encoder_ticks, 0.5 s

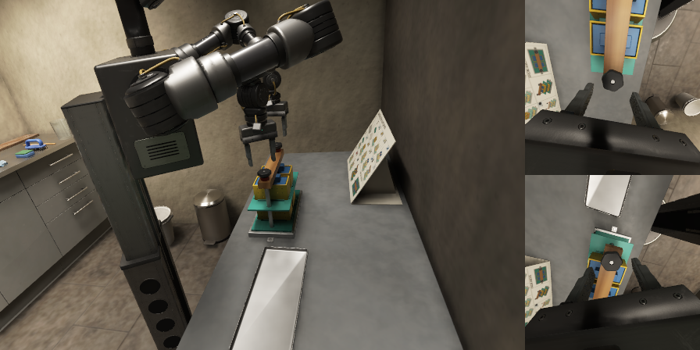R joints 105 -2 -102 131 -71 3 133, 320 -26 1101, 0 1 -100, -100 2 0, 66. L joints 113 26 -123 123 -61 6 -125, 444 200 1101, 0 -1 -100, -80 60 0, 66. Torso joints 887. Base. Camera 113 -900 1486, 20 87 -44, 95 -28 -13
3238,2027,884,3538,1245,2079,3559,66,3336,2349,654,3443,1357,2122,623,66,887,0,0,2048

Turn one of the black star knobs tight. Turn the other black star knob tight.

3320,2083,946,3640,1258,2157,3623,66,3410,2403,659,3416,1321,2212,548,66,888,0,0,2048
